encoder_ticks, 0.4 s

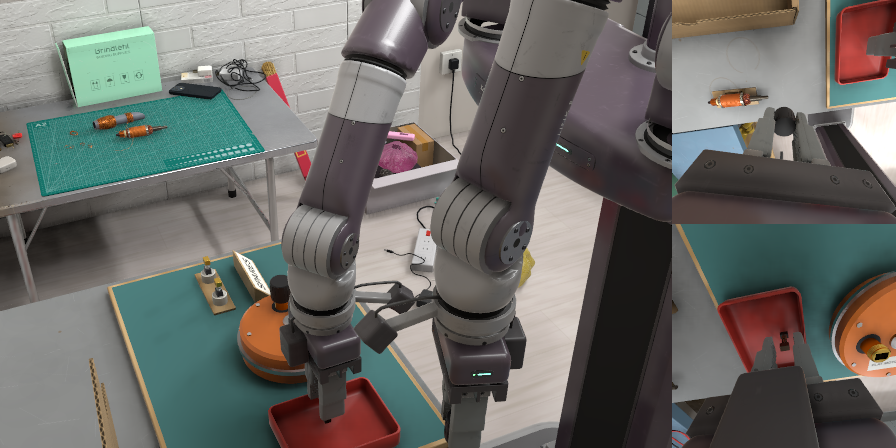R joints -37 72 12 56 0 40 37, 468 117 54, -1 -1 -100, 1 -100 1, 26. L joints 18 25 36 97 0 22 143, 404 301 167, 1 0 -100, -33 -94 -1, 27. Torso joints 815. Base. Camera 717 758 755, -32 -77 -56, -92 39 -1
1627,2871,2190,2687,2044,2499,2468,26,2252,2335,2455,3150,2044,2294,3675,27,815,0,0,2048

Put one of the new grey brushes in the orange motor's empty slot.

1628,2832,2196,2716,2044,2503,2467,26,2252,2334,2455,3150,2044,2293,3675,0,815,0,0,2048
